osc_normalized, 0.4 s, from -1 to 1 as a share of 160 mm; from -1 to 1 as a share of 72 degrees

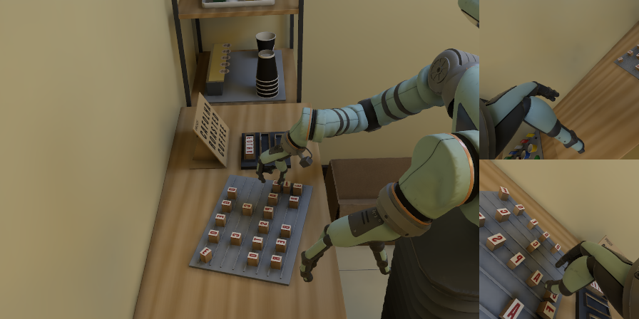R 482 -217 78, 1 1 -100, 97 -23 0, 18, tips 12 18 104, 12 60 106, 6 36 62. L 392 325 391, 0 0 -100, -100 0 0, 81, tips 13 10 103, 18 -89 104, 3 -89 105. Base. Camera 491 738 903, 6 -78 -62, -100 -3 -6

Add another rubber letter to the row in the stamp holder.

[-0.018, 0.086, -0.097, -0.002, -0.003, -0.011, 0.54, 0.000, 0.000, 0.000, 0.000, 0.000, 0.000, 0.000, 0.000, 0.000, 0.000, 0.002, -0.001, 0.000, 0.000, 0.000, -1.00, 0.000, 0.000, 0.000, 0.000, 0.000, 0.000, 0.000, 0.000, 0.000, 0.000, 0.000, 0.000]
